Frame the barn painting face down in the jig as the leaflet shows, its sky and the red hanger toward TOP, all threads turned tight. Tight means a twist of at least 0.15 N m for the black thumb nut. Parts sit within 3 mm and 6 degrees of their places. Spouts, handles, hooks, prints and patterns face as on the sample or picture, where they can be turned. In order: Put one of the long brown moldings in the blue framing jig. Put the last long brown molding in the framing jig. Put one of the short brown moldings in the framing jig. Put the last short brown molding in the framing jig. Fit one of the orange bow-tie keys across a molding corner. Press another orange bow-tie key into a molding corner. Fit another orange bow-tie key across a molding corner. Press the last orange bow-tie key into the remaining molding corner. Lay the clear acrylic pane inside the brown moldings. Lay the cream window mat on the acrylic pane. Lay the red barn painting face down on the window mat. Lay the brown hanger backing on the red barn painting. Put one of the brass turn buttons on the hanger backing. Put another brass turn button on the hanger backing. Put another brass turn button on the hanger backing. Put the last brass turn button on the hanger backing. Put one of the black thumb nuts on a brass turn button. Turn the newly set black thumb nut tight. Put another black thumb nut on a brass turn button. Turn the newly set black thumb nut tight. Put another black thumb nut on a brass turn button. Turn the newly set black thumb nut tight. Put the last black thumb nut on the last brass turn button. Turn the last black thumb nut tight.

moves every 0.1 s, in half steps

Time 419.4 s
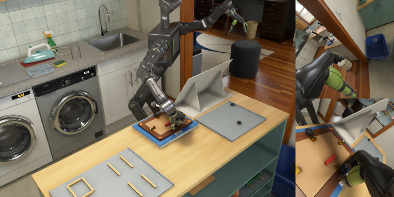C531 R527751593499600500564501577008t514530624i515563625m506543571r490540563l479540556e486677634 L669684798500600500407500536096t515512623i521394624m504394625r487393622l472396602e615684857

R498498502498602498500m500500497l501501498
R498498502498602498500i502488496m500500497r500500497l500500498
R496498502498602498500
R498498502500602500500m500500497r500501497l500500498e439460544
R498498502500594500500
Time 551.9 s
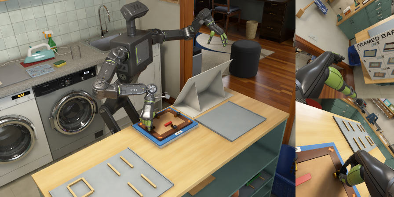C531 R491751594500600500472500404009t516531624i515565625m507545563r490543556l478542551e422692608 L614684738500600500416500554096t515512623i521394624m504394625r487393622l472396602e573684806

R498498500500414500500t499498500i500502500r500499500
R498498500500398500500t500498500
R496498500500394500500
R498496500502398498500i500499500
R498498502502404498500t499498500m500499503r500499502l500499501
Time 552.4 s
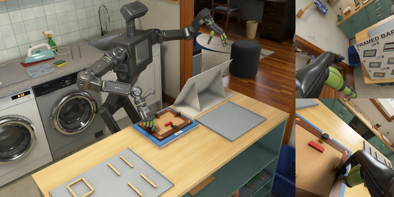C531 R491751594499600500562501422013t516528624i515567625m507545563r490542556l478542551e403679614 L614684738500600500416500554096t515512623i521394624m504394625r487393622l472396602e573684806

R500498502502418498500m500499507r500498503l500499503
R500498502500430498500r500499506
R500498502500438498500i500499500m500500502r500501504
R498496500500442500500m500500501r500501503l500500502
R498496500500442500500m500500501r500500501
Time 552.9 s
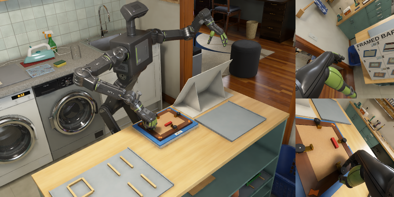C531 R491751594499600500596501472014t515526624i515567625m507544569r490541562l478541554e399675617 L614684738500600500416500554096t515512623i521394624m504394625r487393622l472396602e573684806

R498498502500440500500m499500502
R500498502500440498500l501500501
R500496502500454498500
R500496504500476498500
Rl500499501
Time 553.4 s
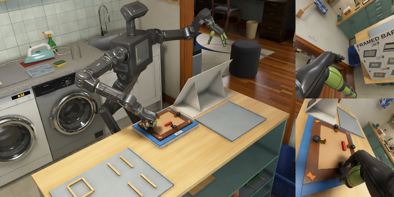C531 R491751594500600500600500509014t515526624i515567625m506544570r490540563l478541555e401677615 L614684738500600500416500554096t515512623i521394624m504394625r487393622l472396602e573684806

Rm500500501r500500501
Ri500501500m500500502r500500502l500500502
Rt500505500i500495500m500500504r500500503l501499504
R498498502500504500500l501499503
R498498502500514500500t500505500
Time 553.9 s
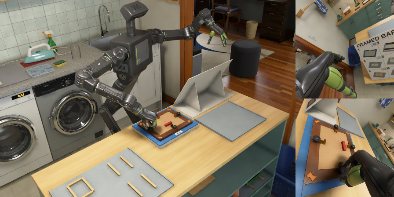C531 R491751594500600500600500507011t515529625i515566626m506543574r490540566l479539559e401677615 L614684738500600500416500554096t515512623i521394624m504394625r487393622l472396602e573684806

R498498502500526502500t500503499
R498500502500538502500t501507498i501491498m500500498r500500498l500500498
R498500500500548500500t502512497i502486496m500500497r500500497
R498498502500554500500t502512497m500500497l501500497
R498498502500558500500t502513497i502486496m500500497r500500497
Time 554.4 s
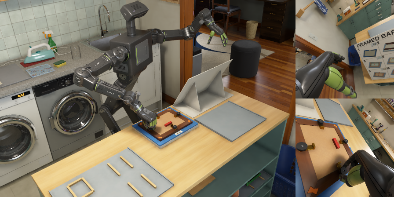C531 R491751594499600500595501468008t514531624i515564626m506544571r490540563l479539557e399675616 L614684738500600500416500554096t515512623i521394624m504394625r487393622l472396602e573684806

R498498502500562500500m500500497r500500497l501501497
R498498502498566500500m500500497
R498498500498572500500m500500497r500500497l500500498
R498498500500584500500m500500497l500500498
R498498500500594500500m500500497r500501497l500500498
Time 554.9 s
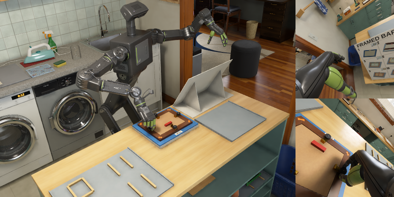C531 R491751594500600501561501420008t515531624i515564626m506544567r490540559l479540554e402678614 L614684738500600500416500554096t515512623i521394624m504394625r487393622l472396602e573684806

R498498502498600500500e567548470
R498498502498602500500m500500497l500501499
R498498502498602502500
R498498502500596502500t503513496m500501498r499501499l500501499
R498496504500560502500
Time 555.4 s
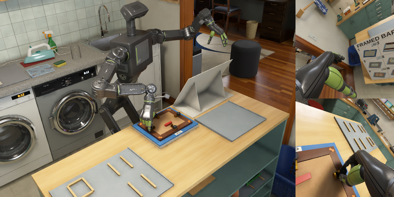C531 R491751594500600500468500405008t514531624i515564626m506544563r490542557l478541552e422691608 L614684738500600500416500554096t515512623i521394624m504394625r487393622l472396602e573685806

R496496504500522502500
R496498502r500501499l500501499
R496498502500500500500
Rt501509498i502489497
R498498502500492500500t500503499i500496499l500499500
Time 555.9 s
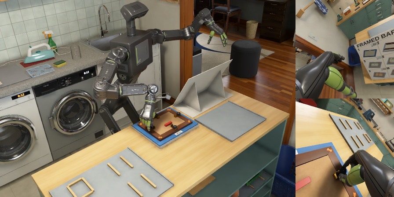C531 R491751594500600500465500406009t516531624i515564626m506545563r490542556l478542551e424692608 L614684738500600500416500554096t515512623i521394624m504394625r487393622l472396602e573684806

R498498502500478500500t500499500i500501500r500499501l500499501
R498498502500446500500t500497500i500503500
R498498500500414500500t500496500i500503500
R496498500502398500500
R496498500502394498500m500499503r500500502l501500501
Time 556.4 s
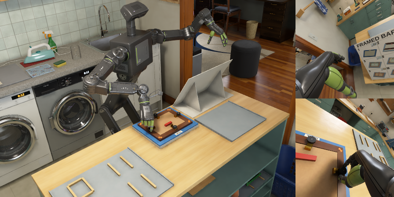C531 R491751594499600501530501405015t516526624i515569626m506545563r490541557l478541552e411685611 L614684738500600500416500554096t515512623i521394624m504394625r487393622l472396602e573685806

R498498500500398498500m500499507r500500504l501498503
R500498500500404498500t499500500i500499500m500498507r500499503l501498505
R500496502502416498500m500500505r500499506l500500504
R500494500500430498500i500499499m500500502l500500502
R498496500500440498500m500500502r500500504l500500502
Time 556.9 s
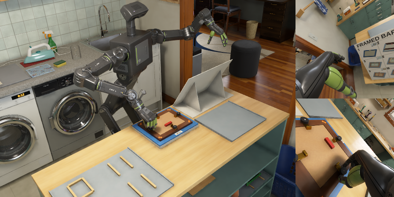C531 R491751594499600500588501453014t515526624i515568625m507543570r490540564l478540557e399676616 L614684738500600500416500554096t515512623i521394624m504394625r487393622l472396602e573685806

R498498500500442498500m500500502r500500502l501499503
R498498500500442500500m500500502l501500502
R500498500500440500500m500500502
R500498502500440500500
R500496504500454498500m500501502
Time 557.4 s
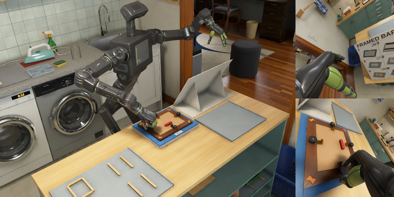C531 R491751593499600500600501503014t515526624i515568625m507543573r490540566l479539559e400677616 L614684738500600500416500554096t515512623i521394624m504394625r487393622l472396602e573685806

R500496504500476498500l500500501
hold
hold
R498496502500502500500t500505500i500496500
R500496502500508500500
R500496502500520500500t500505500i500496500
